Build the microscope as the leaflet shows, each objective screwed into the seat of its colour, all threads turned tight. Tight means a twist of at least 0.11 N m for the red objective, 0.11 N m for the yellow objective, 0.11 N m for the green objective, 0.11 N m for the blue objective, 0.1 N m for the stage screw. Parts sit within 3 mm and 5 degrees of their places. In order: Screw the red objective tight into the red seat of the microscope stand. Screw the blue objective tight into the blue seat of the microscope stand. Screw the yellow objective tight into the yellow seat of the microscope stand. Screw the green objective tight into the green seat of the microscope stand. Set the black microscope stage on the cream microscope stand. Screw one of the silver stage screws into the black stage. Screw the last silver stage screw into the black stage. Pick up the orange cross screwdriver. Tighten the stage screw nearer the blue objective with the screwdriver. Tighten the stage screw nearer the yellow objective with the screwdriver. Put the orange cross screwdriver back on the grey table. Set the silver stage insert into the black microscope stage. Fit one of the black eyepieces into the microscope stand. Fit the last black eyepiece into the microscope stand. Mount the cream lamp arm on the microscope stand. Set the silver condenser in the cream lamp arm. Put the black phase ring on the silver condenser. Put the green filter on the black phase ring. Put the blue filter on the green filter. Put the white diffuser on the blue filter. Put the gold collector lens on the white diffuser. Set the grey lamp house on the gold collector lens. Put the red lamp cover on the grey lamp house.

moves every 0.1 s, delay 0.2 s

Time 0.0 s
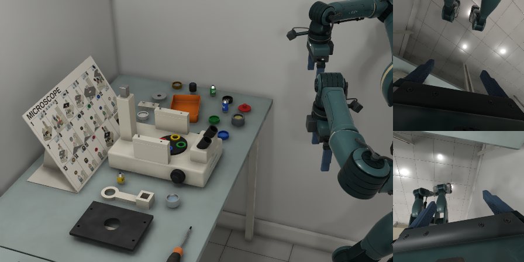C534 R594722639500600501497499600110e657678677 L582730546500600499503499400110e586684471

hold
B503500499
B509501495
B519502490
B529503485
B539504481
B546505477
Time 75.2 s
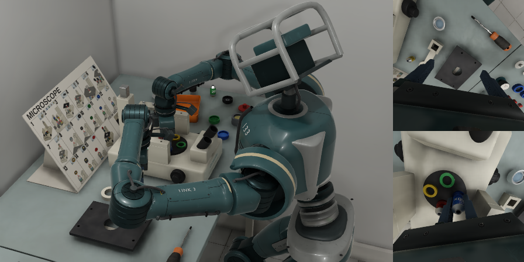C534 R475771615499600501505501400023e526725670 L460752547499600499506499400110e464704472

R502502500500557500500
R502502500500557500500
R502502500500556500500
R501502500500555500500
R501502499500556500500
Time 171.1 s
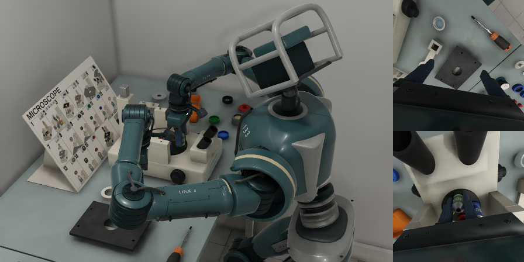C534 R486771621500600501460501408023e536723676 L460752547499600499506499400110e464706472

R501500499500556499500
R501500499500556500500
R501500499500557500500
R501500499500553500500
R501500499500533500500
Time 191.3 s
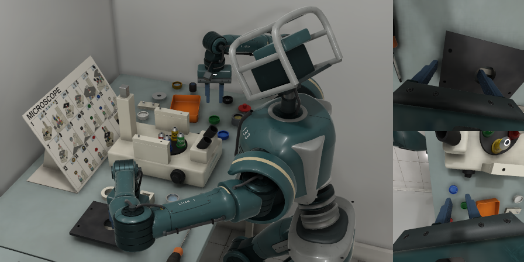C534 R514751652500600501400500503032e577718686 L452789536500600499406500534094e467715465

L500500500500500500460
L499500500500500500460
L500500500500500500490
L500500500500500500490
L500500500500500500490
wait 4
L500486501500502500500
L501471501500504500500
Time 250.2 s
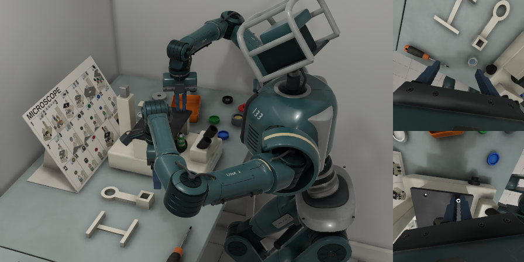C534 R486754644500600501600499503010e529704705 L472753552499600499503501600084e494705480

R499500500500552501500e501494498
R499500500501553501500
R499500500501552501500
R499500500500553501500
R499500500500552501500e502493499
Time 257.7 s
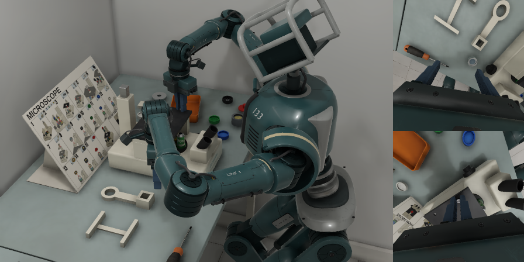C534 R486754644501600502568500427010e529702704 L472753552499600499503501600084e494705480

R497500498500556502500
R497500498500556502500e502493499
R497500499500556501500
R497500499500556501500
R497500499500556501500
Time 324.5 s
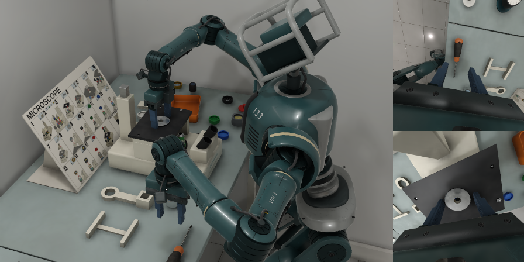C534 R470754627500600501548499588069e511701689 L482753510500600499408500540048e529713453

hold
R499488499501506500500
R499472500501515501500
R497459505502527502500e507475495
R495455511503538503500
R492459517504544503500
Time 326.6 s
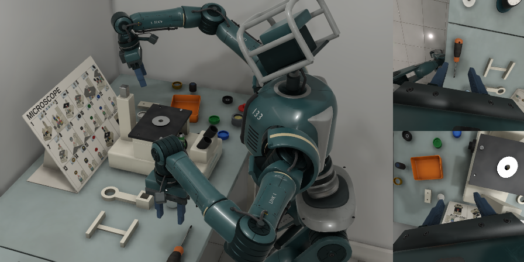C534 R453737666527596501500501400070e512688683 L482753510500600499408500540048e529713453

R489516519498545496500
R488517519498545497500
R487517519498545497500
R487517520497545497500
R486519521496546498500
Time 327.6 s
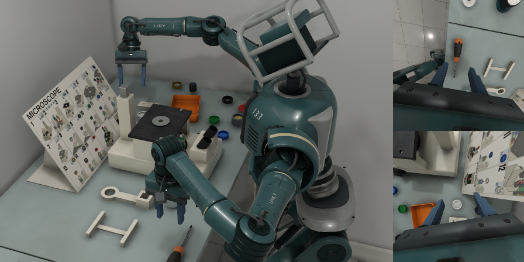C534 R440756688496592460400500510070e514704693 L482753510500600499408500540048e529713453

R482530531496545503500
R482531531496542503500e514515513
R487527525498531502500
R491520516499520502500
R496511508500510501500
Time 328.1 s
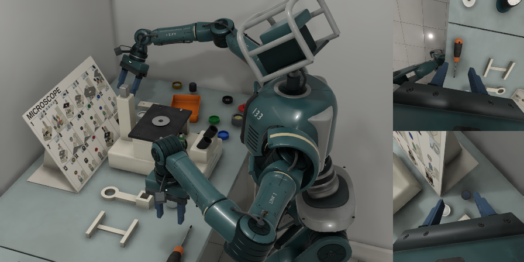C534 R431771703463588470437500578070e523710702 L482753510500600499408500540048e529713453

hold
R500500500
R500500499500500500500
hold
R500500500
hold
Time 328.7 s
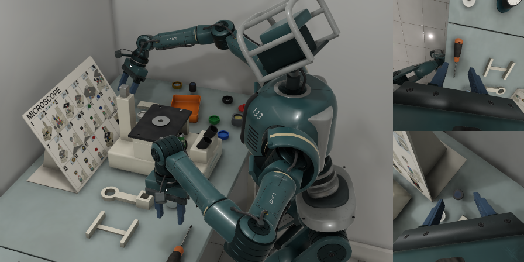C534 R429775705458587475447499585070e524712703 L482753510500600499408500540048e529713453

hold
R493506495500500501482
R487513491
R489520492
R495522497
R499519500
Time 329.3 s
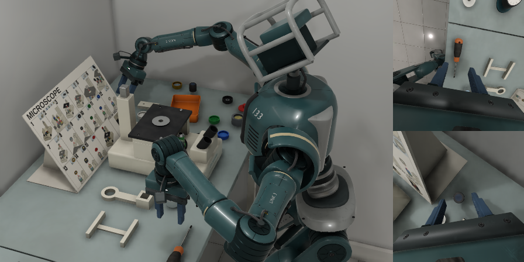C534 R426778704457587475447499585057e521714702 L482753510500600499408500540048e529713453

R500513500
R500506500
hold
hold
R500499500500500500460
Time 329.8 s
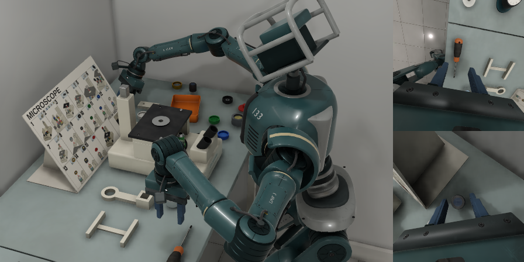C534 R425786703457587475447499585052e519718700 L482753510500600499408500540048e529713453

R500499500500500500460
R500500500500500500460
R500500500500500500462
hold
hold
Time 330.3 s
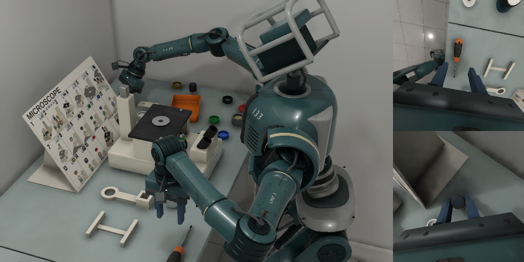C534 R425786703457587475447499585029e519718700 L482753510500600499408500540048e529713453

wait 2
R501487500500498499500
R502473498501495499500
R505459494501491498500
R510453489501486497500
R515451482502482497500
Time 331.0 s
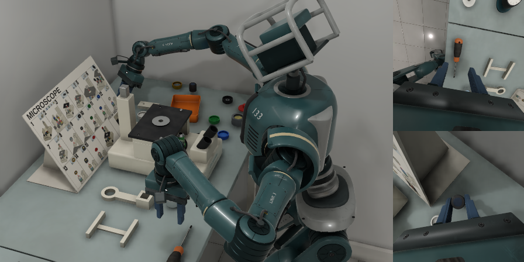C534 R426779702460588474443499582029e519715700 L482753510500600499408500540048e529713453

R521455476503480496500
R526460471503478496500
R530466468503477496500
R533471465504475496500
R534476464504474496500e510482500
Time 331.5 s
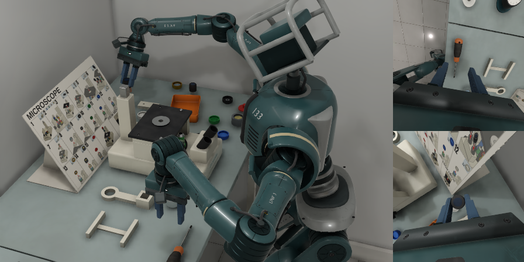C534 R436755691476591466419500558029e523704701 L482753510500600499408500540048e529713453

R536480461505472496500
R537483461505471496500
R537486461506471497500
R537489460506470498500
R536492461506470499500
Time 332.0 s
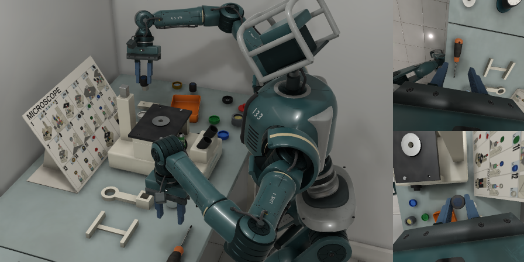C534 R455744671499595469401503513029e529696702 L482753510500600499408500540048e529713453

R536493461506470499500
R536495461506471500500
R537496460506471501500
R536498460505471501500e497486491
R535499460505471502500
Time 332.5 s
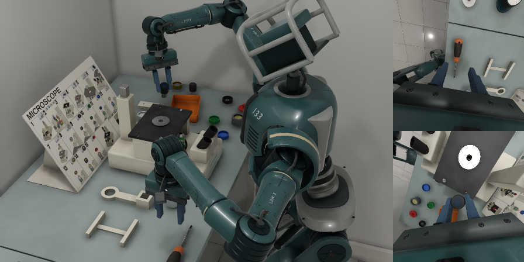C534 R474740651513598484409506460029e530690700 L482753510500600499408500540048e529713453

R534501460505472502500
R534502460504474503500
R534503459503475503500
R534504459503476503500
R534506459503478503500
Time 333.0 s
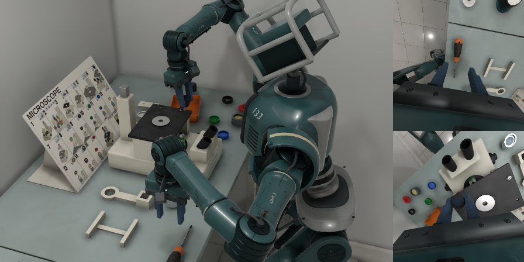C534 R493740630512599501439508421029e527683694 L482753510500600499408500540048e529713453

R533507459502480503500e486482470
R532509460501482503500e486483466
R528510463500485502500e486486465
R521511471500490501500
R512510481500494501500
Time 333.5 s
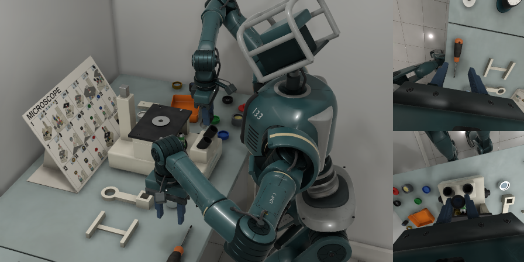C534 R510744609504599509473510404029e519675679 L482753510500600499408500540048e529713453

R505507491
R501503497499499500500
hold
hold
hold
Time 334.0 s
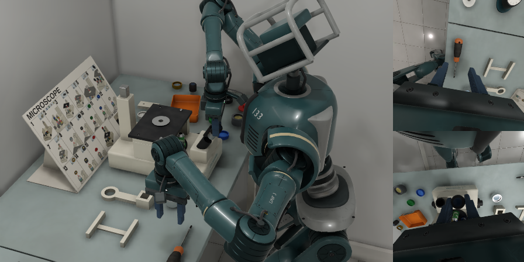C534 R515747602503600509481510402029e515672669 L482753510500600499408500540048e529713453

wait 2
R497503501
R494506503
R493507503
R495506503
R496506502
R497505501
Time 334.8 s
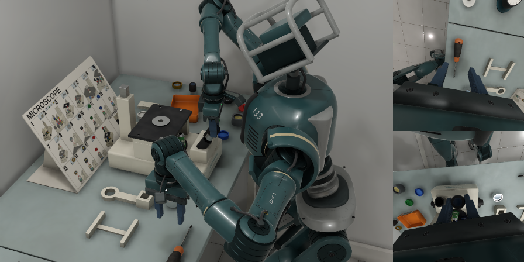C534 R513749603503600509481510402029e514673670 L482753510500600499408500540048e529713453

R498503500
hold
R499500500
hold
R499500500
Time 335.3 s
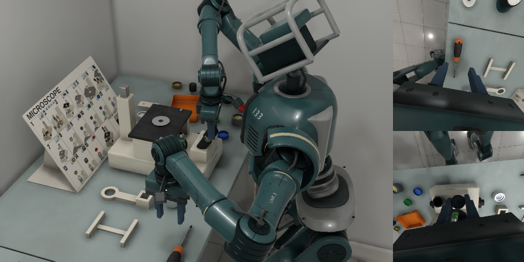C534 R512751604503600509481510402029e513674670 L482753510500600499408500540048e529713453

R498503501
R496506501
R495508501
R495508501
R496507501
R496505501
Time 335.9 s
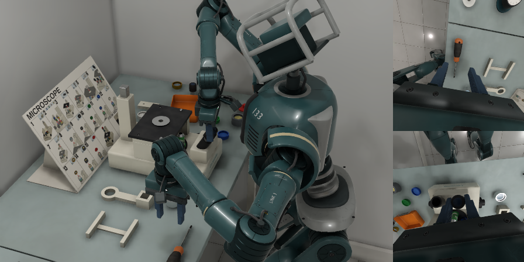C534 R510754604503600509481510402029e512676670 L482753510500600499408500540048e529713453

R498503501
R499501500
hold
hold
R500500500
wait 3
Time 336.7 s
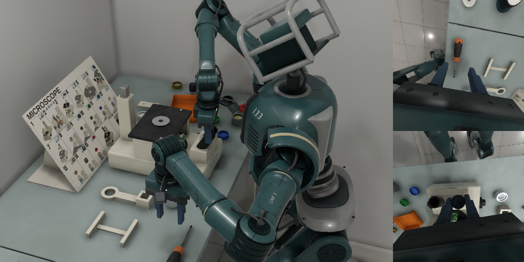C534 R509756605503600509481510402029e512677670 L482753510500600499408500540048e529713453

R500500500500500500510
R500500500500500500509
hold
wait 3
R505490498
R510480497
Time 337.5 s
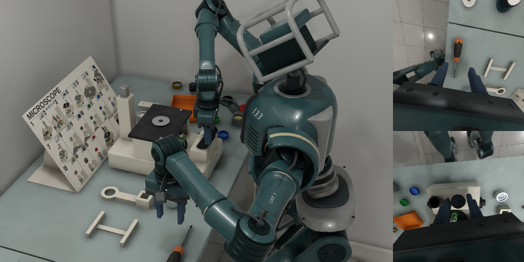C534 R509756605503600509481510402038e512677670 L482753510500600499408500540048e529713453

R509477501
R504480508500500499500
R494484521499500498500
R486489533499501497500
R480493542499501497500
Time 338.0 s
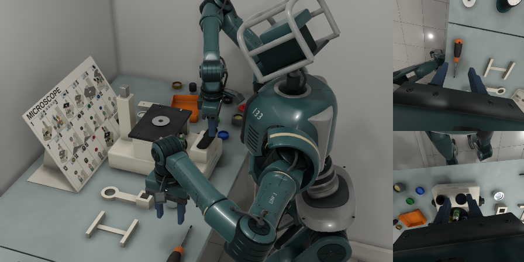C534 R512747605503600509481510402038e516674673 L482753510500600499408500540048e529713453

R477496546499500496500
R477499549499500496500e521522536
R478500549499501496500e521521531
R479501549499501495500e520521527
R480503550498501495500e518521522
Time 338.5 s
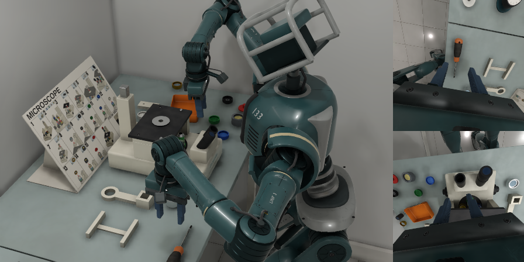C534 R502744627510599506481508402038e525684693 L482753510500600499408500540048e529713453

R480504551498501495500e517519519
R481505550499500495500
R482506550499500494500
R484506551498501494500
R485507552498501494500
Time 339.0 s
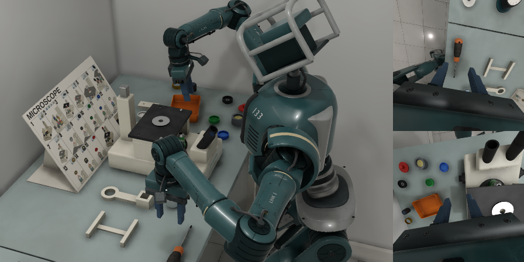C534 R492745653519598502480506402038e534694704 L482753510500600499408500540048e529713453

R487508552498501495500
R488509551498501495500e502507503
R489510551498501494500e500504501
R491510551499500494500
R493512552499500495500
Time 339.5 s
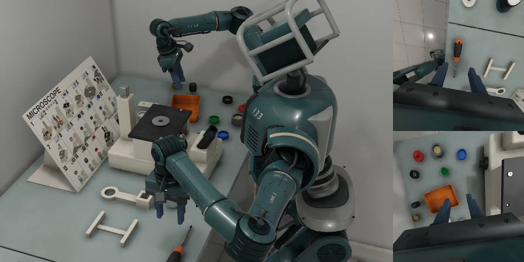C534 R485749680530595497478503402038e538701708 L482753510500600499408500540048e529713453

R496513551498500495500
R498515551498501495500
R500517551499501495500
R503518549499500496500
R507520547499500496500
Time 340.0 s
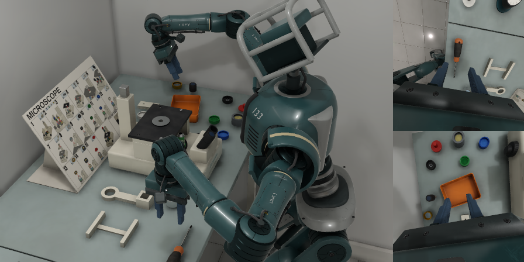C534 R482755707540591492477501403038e535705708 L482753510500600499408500540048e529713453

R509524546499500496500
R511528541500500497500
R513530535500500498500
R510527523500500498500
R505520510
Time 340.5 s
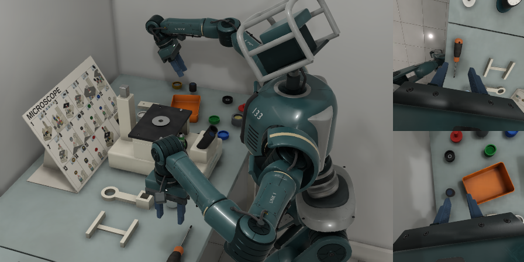C534 R486767732547588489477500403038e528712706 L482753510500600499408500540048e529713453

R501511503
hold
hold
hold
hold
